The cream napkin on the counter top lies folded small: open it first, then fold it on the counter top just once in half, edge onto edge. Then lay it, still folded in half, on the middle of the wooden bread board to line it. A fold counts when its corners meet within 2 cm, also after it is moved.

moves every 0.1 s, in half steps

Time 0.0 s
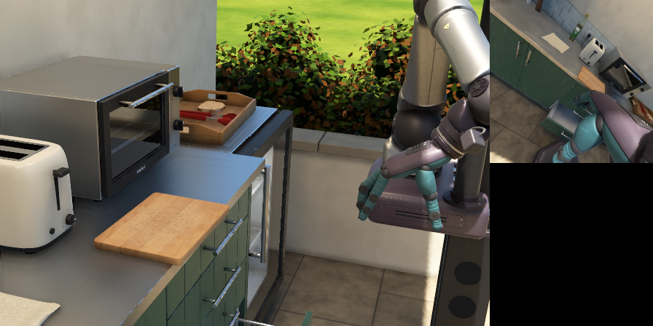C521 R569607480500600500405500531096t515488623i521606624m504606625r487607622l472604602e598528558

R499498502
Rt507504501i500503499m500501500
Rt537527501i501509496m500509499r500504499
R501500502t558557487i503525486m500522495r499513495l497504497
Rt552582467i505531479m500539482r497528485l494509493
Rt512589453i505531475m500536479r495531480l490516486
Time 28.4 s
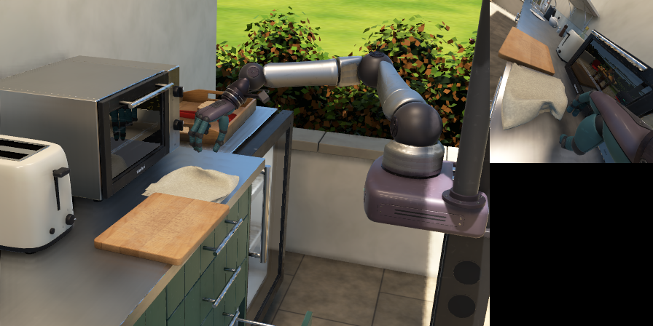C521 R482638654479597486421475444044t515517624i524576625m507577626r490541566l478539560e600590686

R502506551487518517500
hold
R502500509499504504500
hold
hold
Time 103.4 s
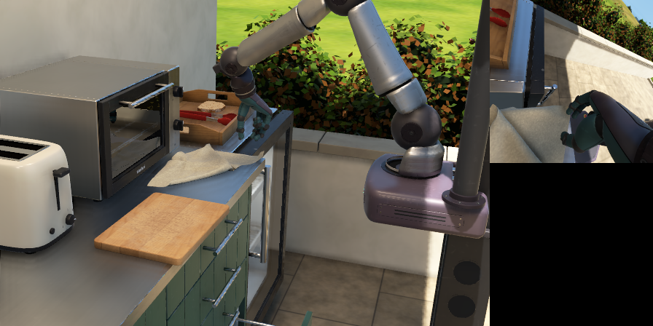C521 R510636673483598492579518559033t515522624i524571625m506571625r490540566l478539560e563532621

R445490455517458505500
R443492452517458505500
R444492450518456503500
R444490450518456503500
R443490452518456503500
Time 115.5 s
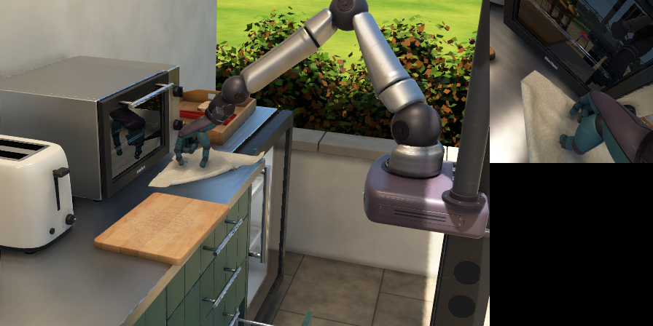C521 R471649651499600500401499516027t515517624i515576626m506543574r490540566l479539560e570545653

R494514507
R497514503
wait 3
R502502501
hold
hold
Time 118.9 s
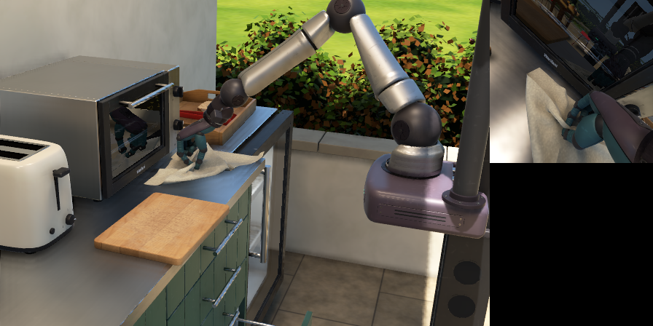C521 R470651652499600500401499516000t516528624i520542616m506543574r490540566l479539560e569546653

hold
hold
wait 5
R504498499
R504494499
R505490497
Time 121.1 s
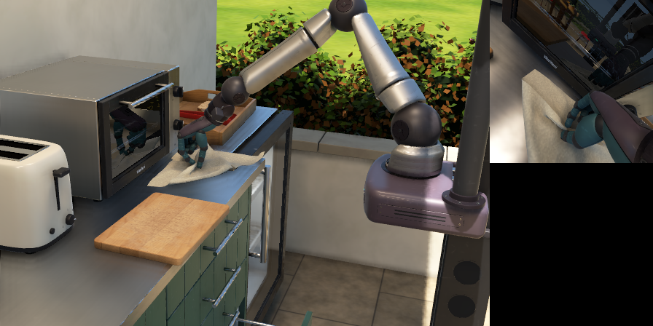C521 R471650652499600500401499516003t515525626i520541616m506543574r490540566l479539560e570545653

Rt501508499
Rt501509499
hold
Rt501508499
Rt502509498
Rt502510498
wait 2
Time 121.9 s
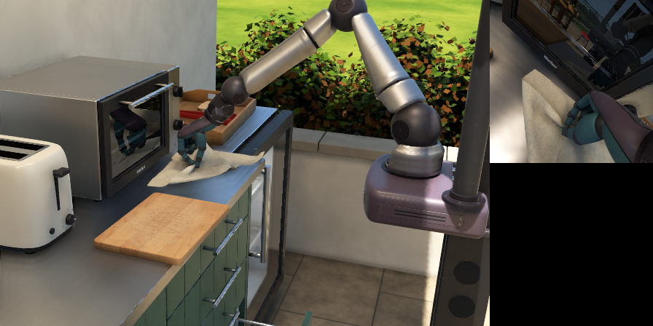C521 R471650652499600500401499516000t516532626i520544617m506543574r490540566l479539560e570545653

R499490498500498500500t502510498
R497480495500492500500
R495472490500488500500t502511498
R493470488502482501500t502511497
R489470482500476500500
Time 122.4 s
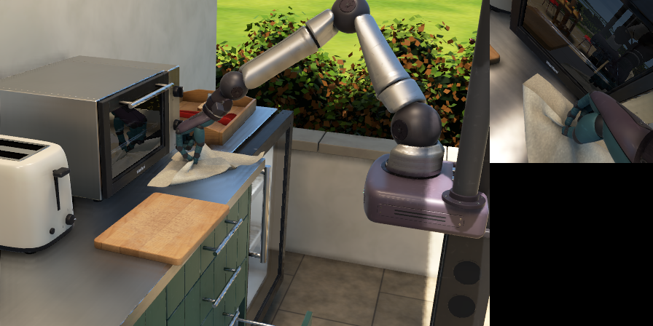C521 R470646651499600500400499509000t516533626i520544617m506543574r490540566l479539560e572547656

R485472479500468500500t502510498
R482472476500464500500t502510497
R482474476500462500500
R487480481499472502500
hold
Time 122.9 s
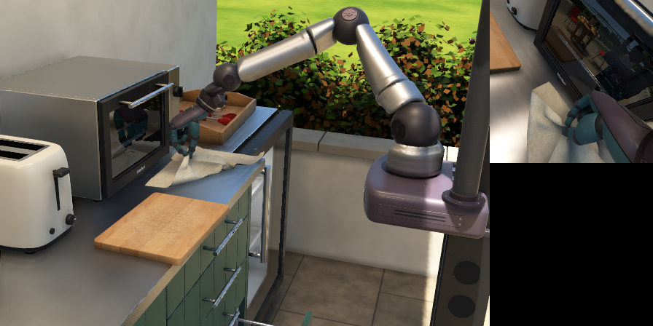C521 R466641646499600500401499487000t516532626i520544617m506543574r490540566l479539560e574556665

hold
hold
hold
hold
R506498481501486498500
R509496463501472498500
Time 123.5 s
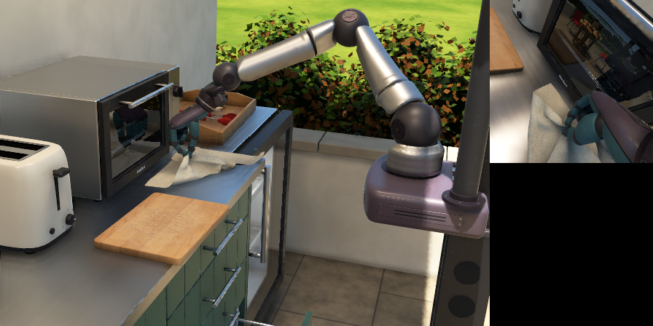C521 R466641646499600500401499484000t516532626i520544617m506543574r490540566l479539560e575557666

R511494449501458498500e501550532
R512494445500454500500e499556533
R512494445500454500500e493556529
R514494444500454500500
R516496444500454500500
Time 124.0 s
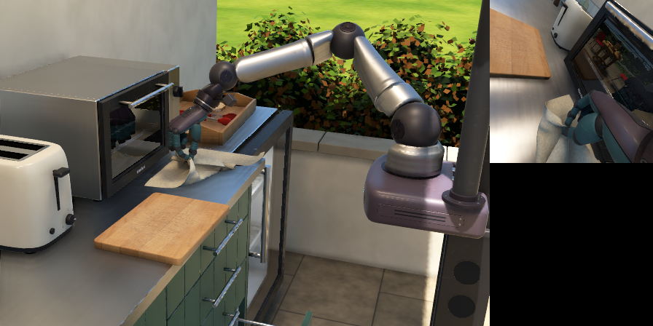C521 R468640635500600500410500455000t516532626i520544617m506543574r490540566l479539560e574566672

R523496444500452500500
R529498444500452500500
R533498443500452500500
R540500443501454498500
R544500444498454499500t502509498
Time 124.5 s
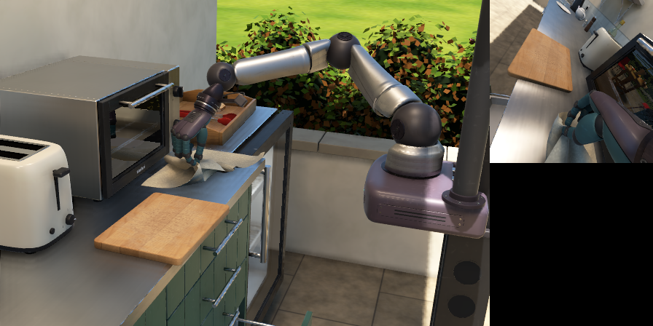C521 R474640623500600500432500426000t516533626i520544617m506543574r490540566l479539560e573574674

R548502443498454499500
R550502444498454499500e493532508
R554504443500456500500t502510498e492528506
R555506441500456500500e492528506
R559508442500458500500e491524503
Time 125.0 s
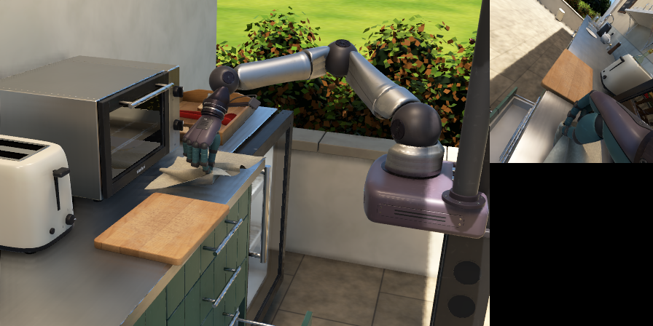C521 R484641611500600500459500409000t516533626i520545618m506543574r490540566l479539560e572579676

R556508445500460500500
R543506461501472498500
hold
hold
hold
hold
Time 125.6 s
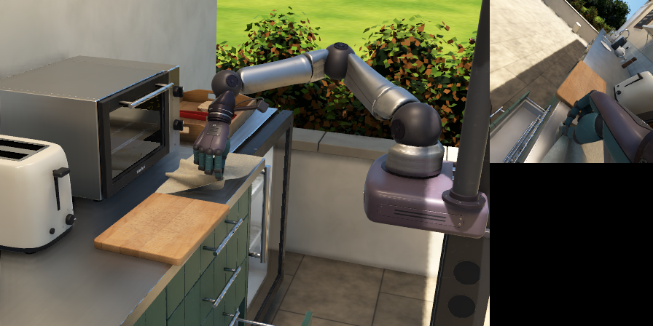C521 R490642605501600500473500404000t516533626i520545618m506543574r490540566l479539560e570581676

hold
R503500497
R506506487
R511514478
R513520470
R513522469
R513522470
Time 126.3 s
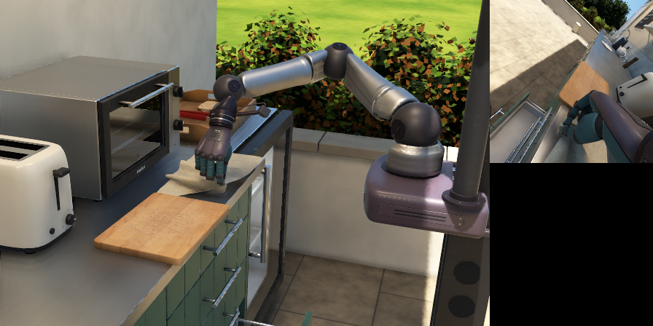C521 R492644602500600500473500404000t516533626i520545618m506544574r490540566l479539560e569581676

R512522472
R511522476
R510520480
R508514488
hold
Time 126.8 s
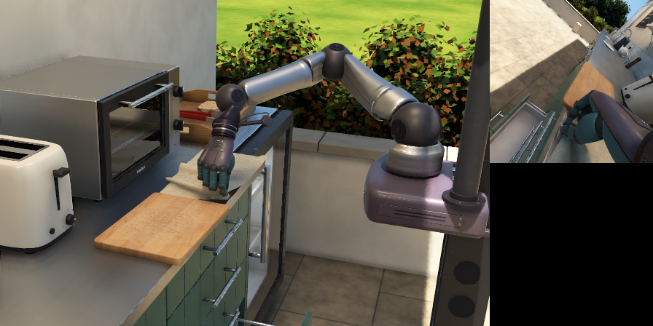C521 R494649597501600500473500404000t516533626i520545618m506543574r490540566l479539560e568582675

R502502499
hold
hold
Rt499493498i494523508
R500496500t499492497i491530508
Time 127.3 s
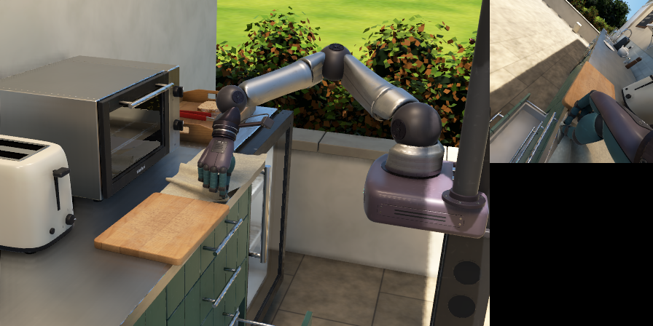C521 R494650596501600500473500404000t516534625i520548619m506543574r490540566l479539560e568582675

Rt499490498i490531507
R500494500t500496500i497508501
R502490501t500500501i501496500
R503480503i501491499
R500466506i501495499e508494502
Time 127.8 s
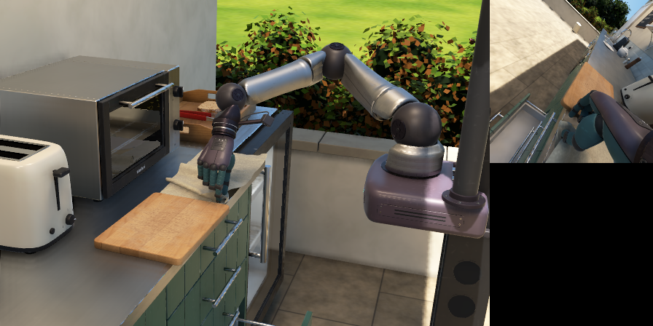C521 R494648597500600500473500404015t515526624i515568626m506543574r490540566l479539560e568581675

R496454513
R485452523500508500500
R474458530499518502500
R466474538499532502500
R460486543499540502500
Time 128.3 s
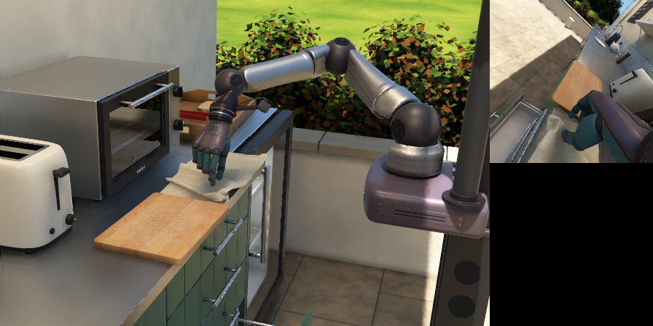C521 R489640602500600500463500407014t515527624i515567625m506543574r490540566l479539560e570578675

R457496546500546500500
R455498547500548500500
R455498547500550500500
R454498549499550502500e507470490
R454500549499548502500
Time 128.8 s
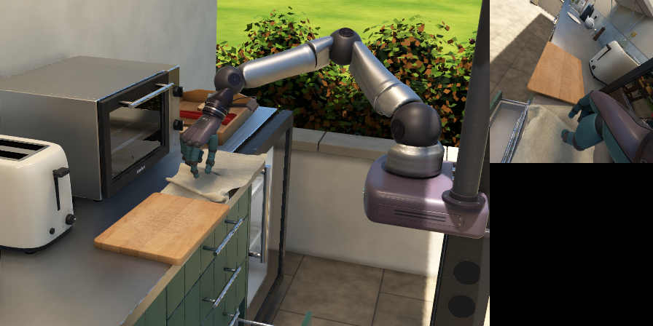C521 R480640612500600500434500425014t515527624i515567625m506543574r490540566l479539560e573571673

R454500549499548502500
R455500547499548502500
R453500547500548500500
R455500547500548500500
R455500545500546500500
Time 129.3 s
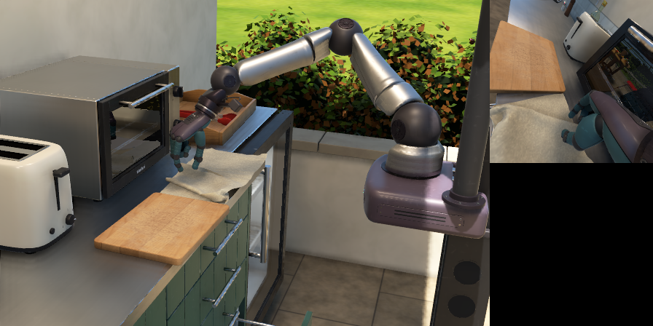C521 R470640622500600499413500451014t515527624i515567625m506543574r490540566l479539560e572563669

R470498533501534502500
hold
hold
hold
hold
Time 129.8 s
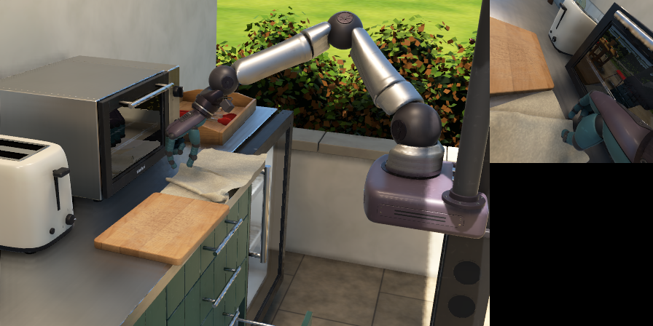C521 R467640625499600500408499462014t515527624i515567625m506543574r490540566l479539560e571559665

R499504504500516500500t500494500i500506500
R493510508500532500500t500491500i500509500
R493514510500544500500e480440440
R490514512500548500500
R490514514500548500500
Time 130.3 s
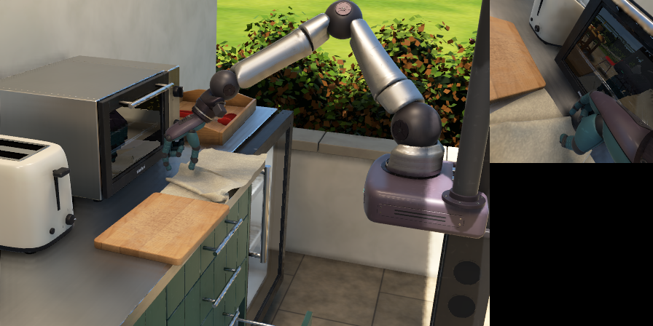C521 R466642626499600500402499481026t515518624i515576625m506544574r490540566l479539560e568551657

R490514514500548500500
R492514514500550500500
R492512514500550500500
R492512512501544502500
R493514510501538502500
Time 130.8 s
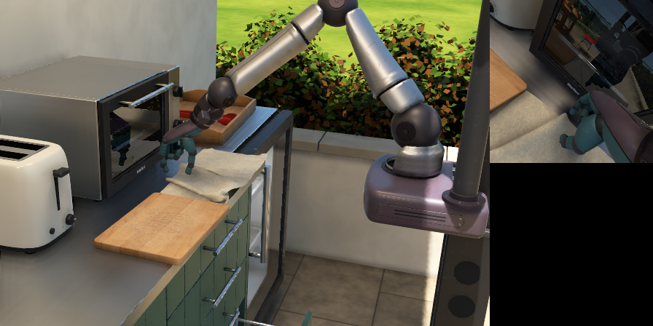C521 R463646629499600500401499517027t515518624i515576625m506544574r490540566l479539560e561540639

R496518507
R498520506500514500500
R501522502
R502522501
R502516501
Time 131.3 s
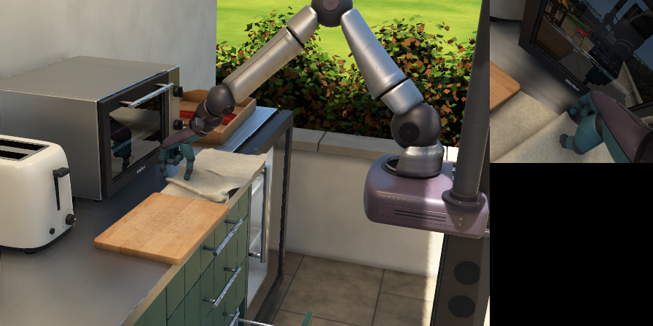C521 R463651630499600500403499525027t515518624i515576625m506544574r490540566l479539560e557540631

hold
R502502501
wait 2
R502500499500492500500
R501500496500484500500
R501500496500476500500t500499500
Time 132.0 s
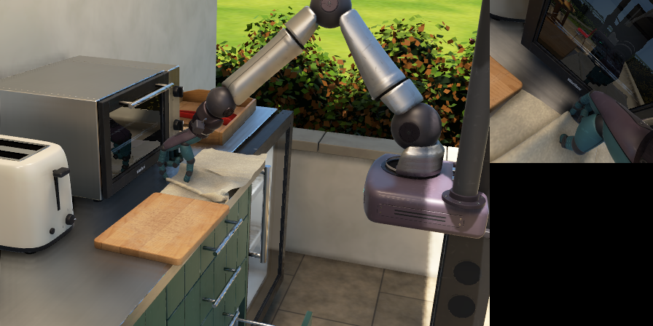C521 R463651630499600500403499524027t515518624i515576625m506544574r490540566l479539560e556541632

R501500496500476500500
R501500498499482502500
R502500499
hold
R502500499500498500500
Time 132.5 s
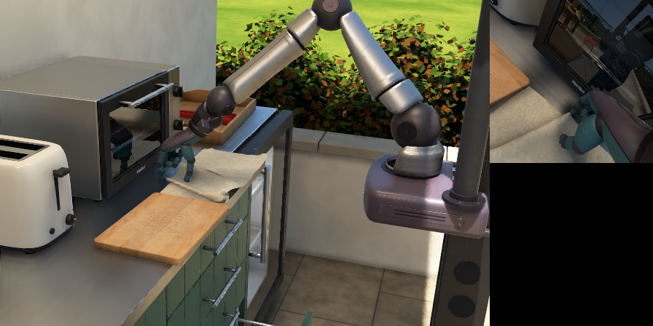C521 R462651629499600500401499511027t515517624i515576625m506544574r490540566l479539560e558543638

hold
hold
hold
hold
Ri504493501
Ri504494501
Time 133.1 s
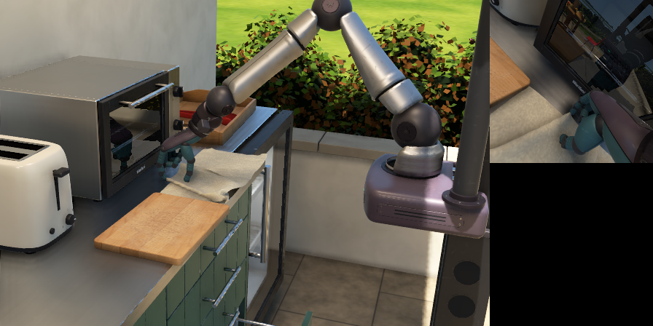C521 R462651629499600500401499511027t515517624i516575626m506544574r490540566l479539560e558543639

Ri504493501
Ri503491500
Ri502491499
Ri502490498
hold
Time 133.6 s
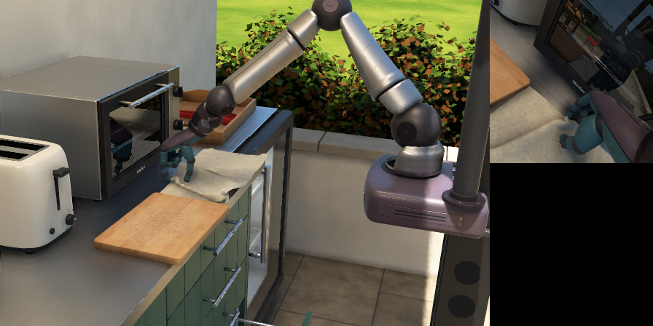C521 R462651629499600500401499511020t515518624i521561625m506544574r490540566l479539560e558543639

Ri500498500
Ri500501501
Ri499502501
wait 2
R500498500t500501500i495516500
R498498501
R496496501t500501500
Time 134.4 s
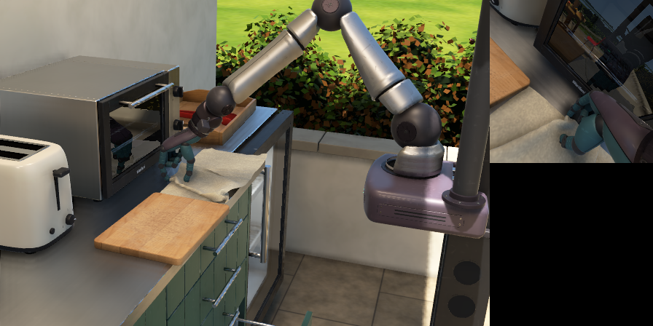C521 R462651629499600500401499511025t515518624i518572626m506544574r490540566l479539560e558543639

R493494502t499500500i497504499
R494484500t500499500
R494476500501498502500t500499500i499500500e509504517
R496474499503486503500e514508529
R498480499507474504500e516518544
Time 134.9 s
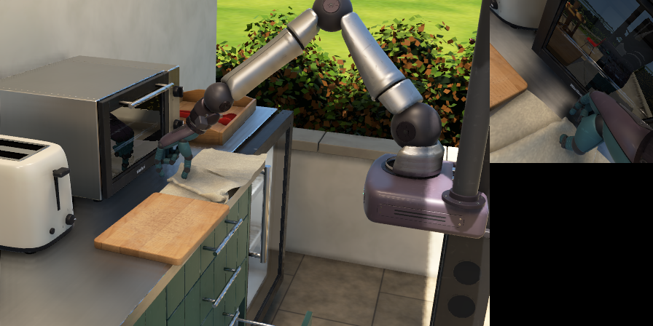C521 R461649629499600501400499509027t515517624i515576626m506544574r490540566l479539560e559544641

R500490500509462505500
R501494498511456505500
R501496498512454508500
R501496496512454508500
R501496498512454508500
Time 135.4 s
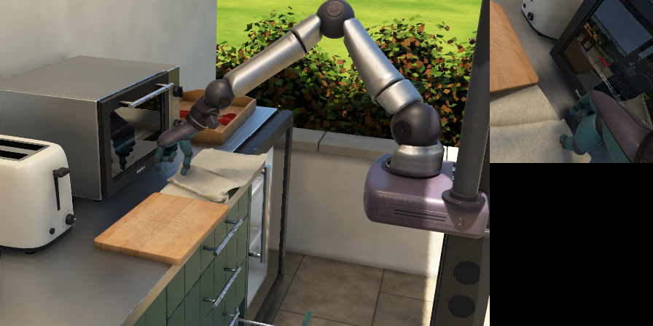C521 R460647629494600507402495480027t515517624i515576626m506544574r490540566l479539560e563551653

R502498499513454506500
R502498499513452506500
R502498499513452506500
R501496498512452508500
R502496499510454507500
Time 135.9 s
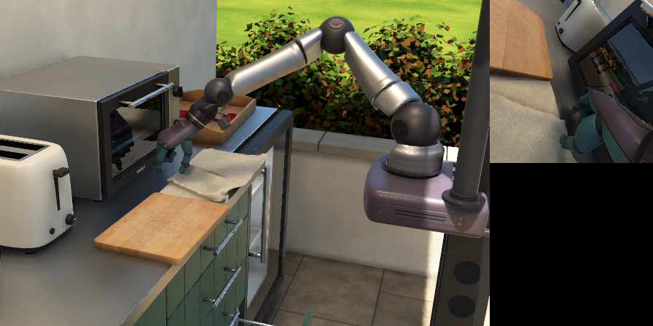C521 R460647629486598513414495449027t515517624i515576626m506544574r490540566l479539560e566563666

R502496499510454507500e509580547
R502498499512454508500
R502498499512452508500
R502498499513454506500
R502498499509468505500
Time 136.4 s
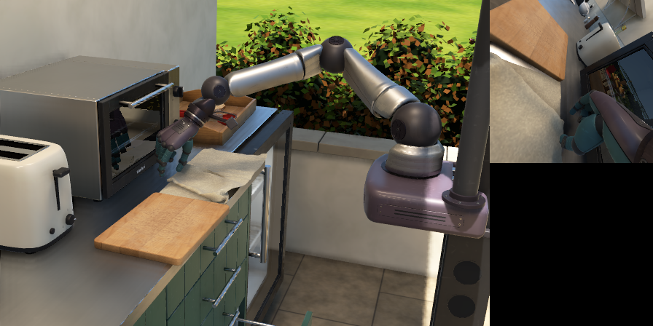C521 R459647629478596515433496426027t515517624i515576626m506544574r490540566l479539560e568578673

hold
hold
R502498501500498500500
hold
hold
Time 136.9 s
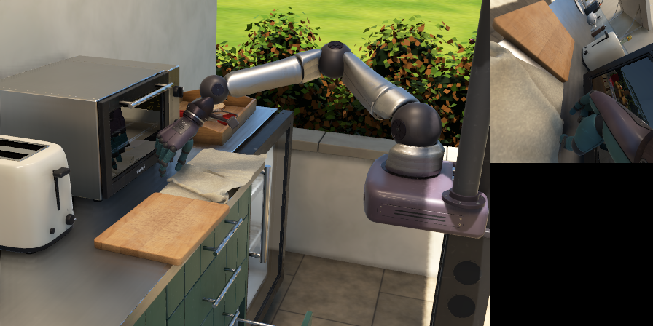C521 R459646629475595515442498419027t515517624i515576626m506544574r490540566l479539560e568580674

hold
R506506495
R510514493498500501500
R515520492
R516522494
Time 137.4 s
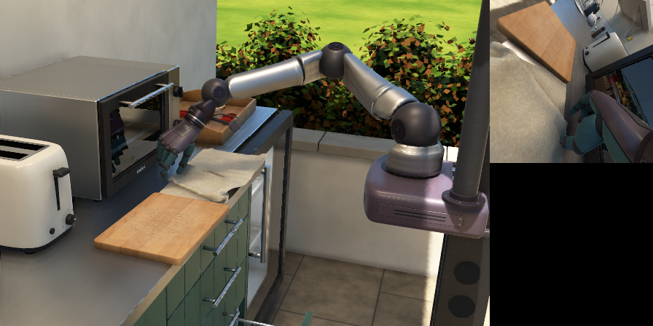C521 R460648628474596514442497419027t515517624i515576626m506544574r490540566l479539560e568581675

R512520495498500501500
R507516496
R503510497
hold
hold
Ri504494500
